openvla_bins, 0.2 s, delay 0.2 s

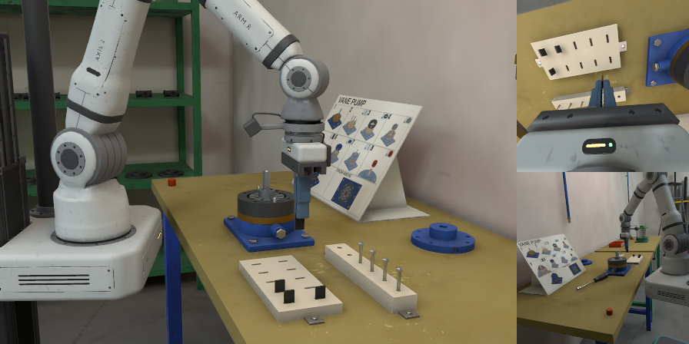R 74 66 931, -1 98 20, -21 -20 96, 3. Base. Camera 368, 0 -98 -20

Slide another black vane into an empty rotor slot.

124 113 162 129 137 129 0 128 128 128
